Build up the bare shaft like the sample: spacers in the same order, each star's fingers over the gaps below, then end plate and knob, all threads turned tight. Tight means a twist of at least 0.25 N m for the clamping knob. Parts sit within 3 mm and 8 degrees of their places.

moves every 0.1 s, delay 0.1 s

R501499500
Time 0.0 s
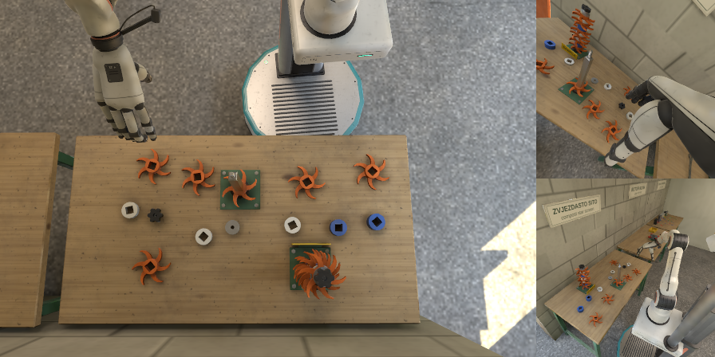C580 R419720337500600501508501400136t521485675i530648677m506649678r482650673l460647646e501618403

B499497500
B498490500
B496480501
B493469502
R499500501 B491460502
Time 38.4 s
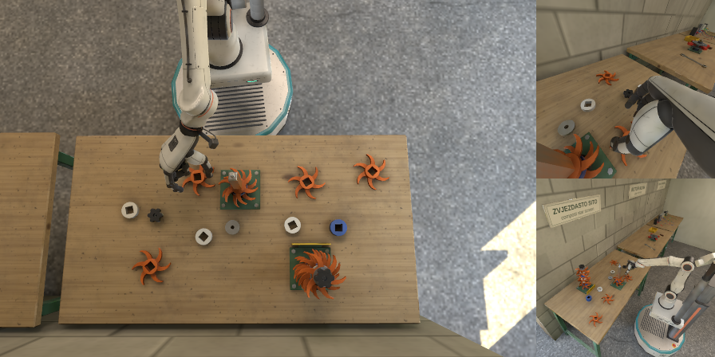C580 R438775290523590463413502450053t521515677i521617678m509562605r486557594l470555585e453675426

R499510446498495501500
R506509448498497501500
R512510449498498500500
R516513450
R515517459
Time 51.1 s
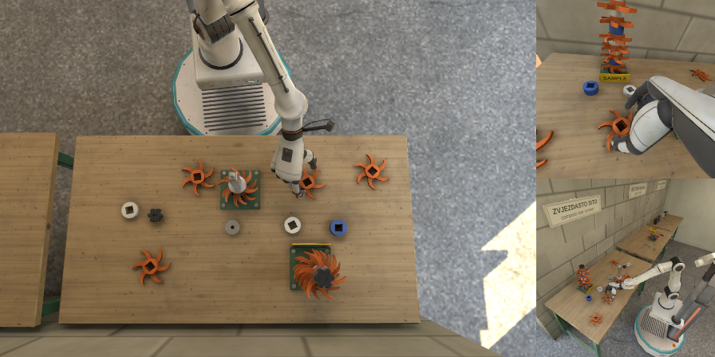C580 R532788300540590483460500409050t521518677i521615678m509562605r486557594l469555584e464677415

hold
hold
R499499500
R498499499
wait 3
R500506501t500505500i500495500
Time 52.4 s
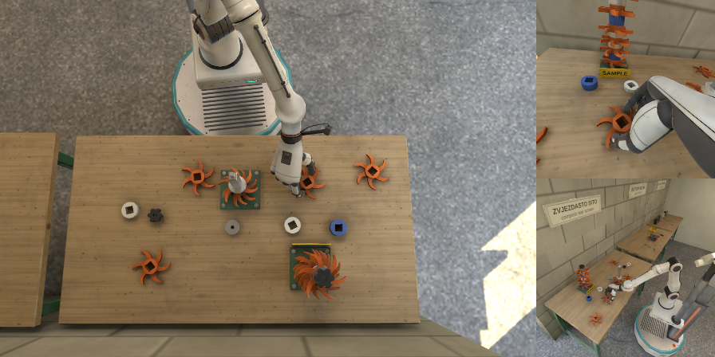C580 R532797299540590483460501409036t521527676i521606678m509562604r486557593l470556584e467679411

Ri500503500m500500501r500500501l500500501
R499501501
R499499501
hold
Rt500504500i500498500
Rt500509500i500492500
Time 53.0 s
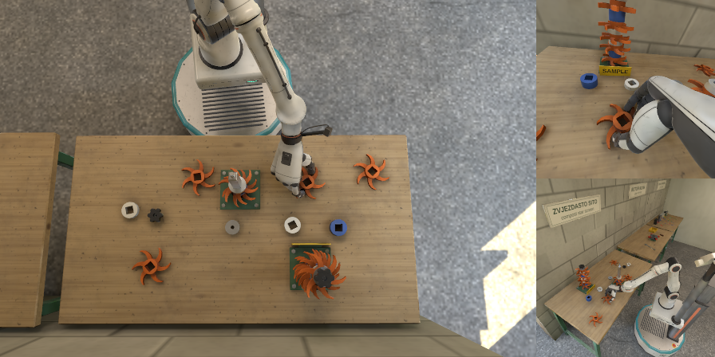C580 R532798299540590483459501409039t521525677i521609678m509562605r486557594l470556585e468679410

R499500500t500513500i500489500
Rt500505500i500489500
Ri500499500
R499500501t501516496i502485496m500500497r500500497l501500498
Rt503531491i504472492m500499495r500500496l501500496
Rt503538488i505465489m500500495r500500496
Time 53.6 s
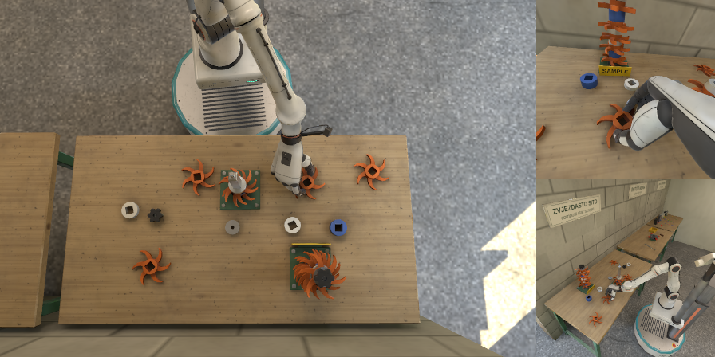C580 R532798299540590483459501409026t521533677i522600678m509562604r486557593l470556584e468679410

Rt503536488m500500495r500500496l501501496
Rt503538488i505463488m500500495r500500496l501501496
Rm500500496r500500496
R499497500m500500496r500501496l500501497
R499488500m500500496r500501496l500501497
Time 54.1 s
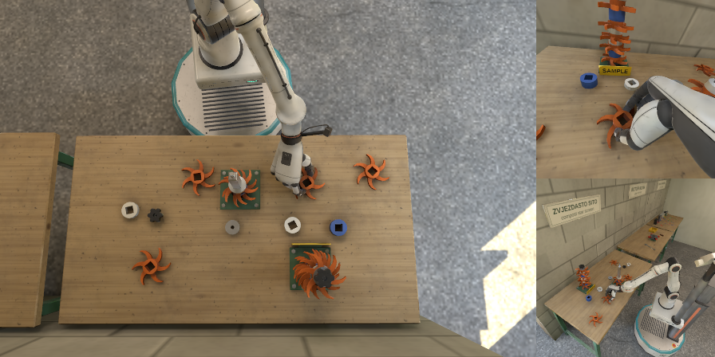C580 R532798299540590483459501409024t521536676i523600678m509561596r486557586l470557578e468679410

R498477500m500500496r499501496l500501497
R493465499499502500500
R487457497500505500500t504538488m500502498r499501497l500501498
R483452496500506500500
R480451495501507500500m500502498r500502498l500501499
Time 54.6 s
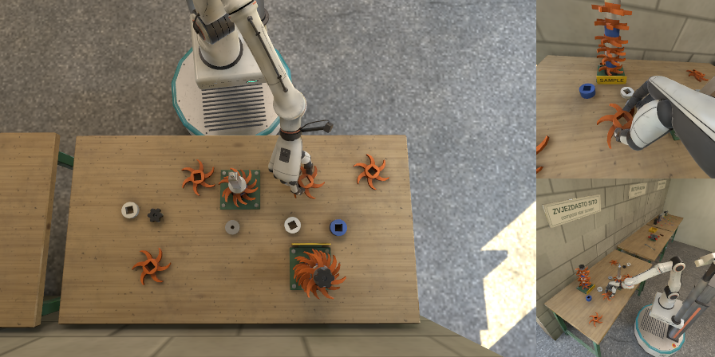C580 R528782298539590480455500411024t521536676i523600678m509563590r486558581l469559573e461676419

R479450494501508500500
R479450493500508500500
R478449494500508500500t505538488r500502499
R477450496500508500500
R476450497500508500500
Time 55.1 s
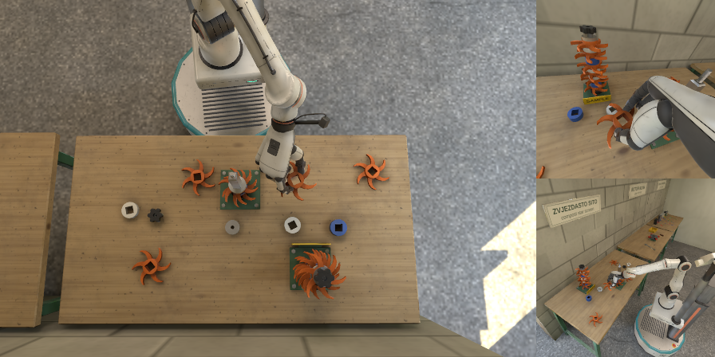C580 R518758295537590475444500417025t521536676i523600678m509564589r486560579l469559573e456675425

R476452499501508501500
R475451500500508501500
R474453502500508500500
R471453503500509500500
R469455503500509501500
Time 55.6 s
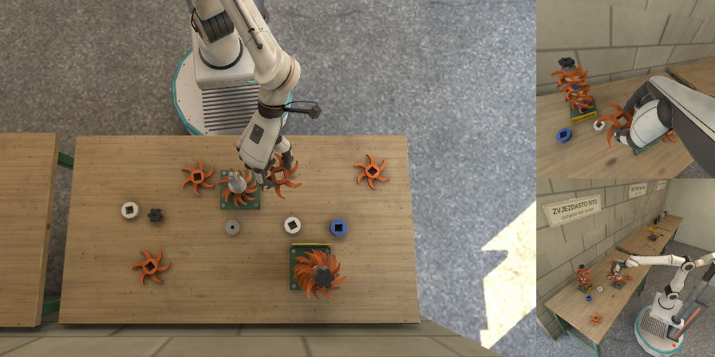C580 R505732294533590470432501427025t522536676i523600678m509564589r486561579l469559573e453675431

R464460503500509501500
R458469502501509500500
R453485499501508500500
R453501496500507501500
R463512496500505501500
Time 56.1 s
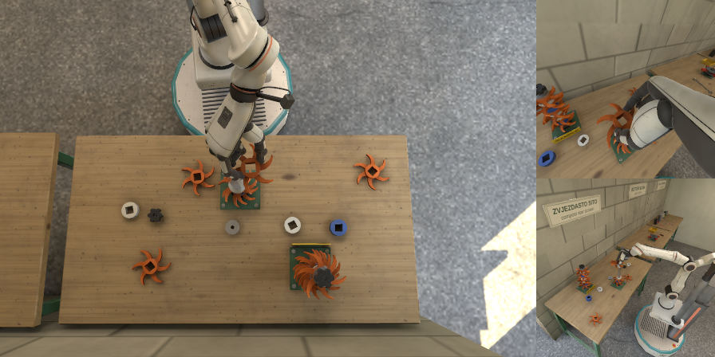C580 R485714295528590466421502438025t522536676i523600678m509564589r486561579l469559572e451675435

R479515498500503501500
R490510500
hold
R499500500
hold
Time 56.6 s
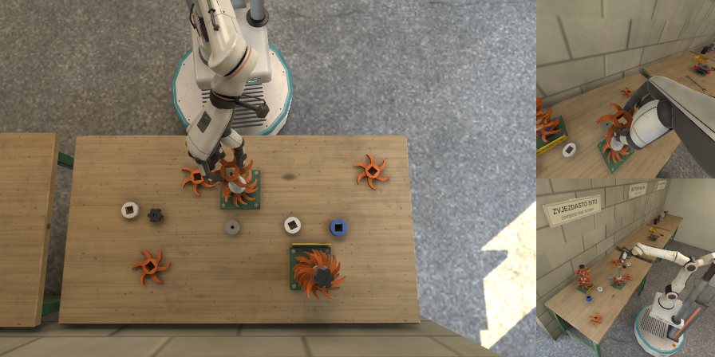C580 R474719294526590465418501442025t522536676i523600678m509564589r486561579l469559572e451675437

R499501500
R499508501499501500500
R500517501499502500500
R500523500
R499524500500501500500
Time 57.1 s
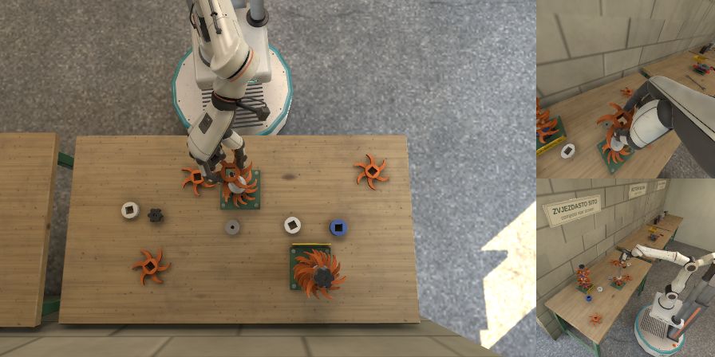C580 R474723293525590464418500443025t522536676i523600678m509564589r486561579l469559572e451676438

R499521501500501500500
R500516501
R499518501
R499525500
R499535500
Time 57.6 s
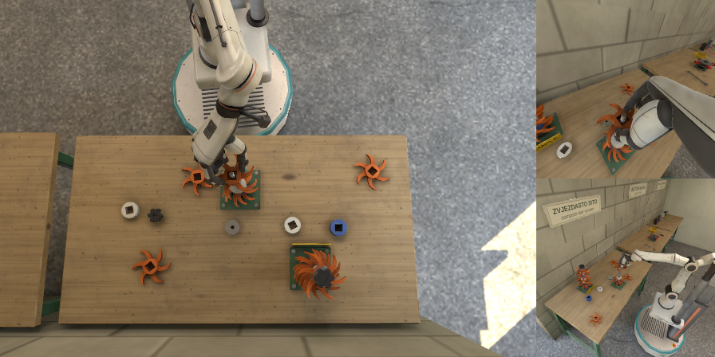C580 R474735293525590464417500444025t522536676i523600678m509564589r486561579l469559572e451676438

R499543500
R499547500
R499545500t505537488i504464488
R499540500
R499531500
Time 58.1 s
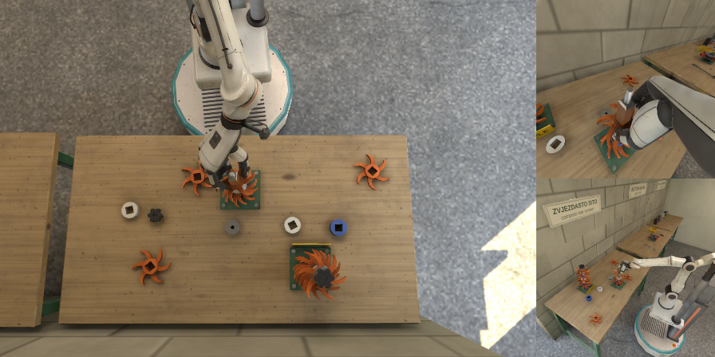C580 R474760293525590464417501444025t522536676i522599678m509564589r486561579l469559573e452675433

R499521500
R499513500
R499504500
Rt504536489i505465489
R499500500
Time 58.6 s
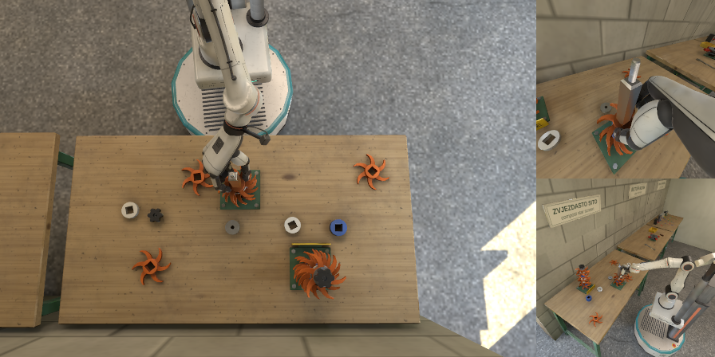C580 R474768293525590464417501444025t523535676i521599677m509564589r486561579l469559572e453675431

hold
Rt503527493i504474493
Rt501509498i501491498
R499499500t500499500i500501500
Rt500499500i500501500
Rt500499500i500502500
R499499500t500499500i500502500
Rt500494500i500506500m500499503r500499502l500499502
Rt500487499i500512500m500499508l500500504
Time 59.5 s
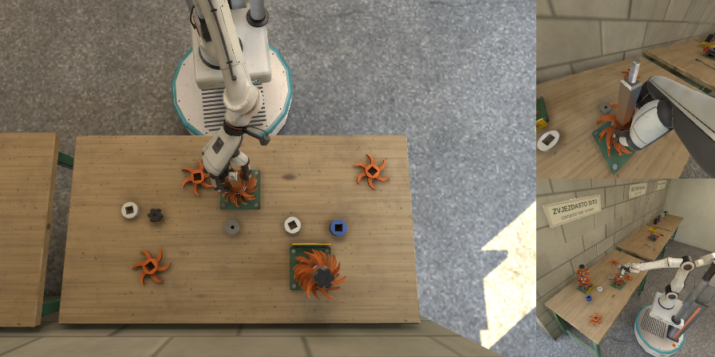C580 R474768293525590464417501444031t522531677i521603677m509564589r486561579l469559573e453675431

Rt499483499i500515500m500499508r500497508l500499505
Rt499489500i500510500m500500509r500498505l501497507
Ri500504500m500499508r500496506l501497506
R500499501m500499507r500497505l501498504
Rl501500503
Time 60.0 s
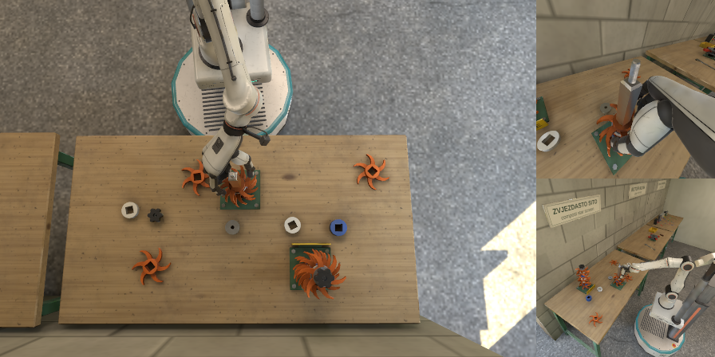C580 R474768293525590464417501444054t521515676i521618678m509562601r486557587l469556581e453675431

Rr500500503l501500502
R500500501r500501502l501500502
hold
Rr500501502
R500493500
R500482500
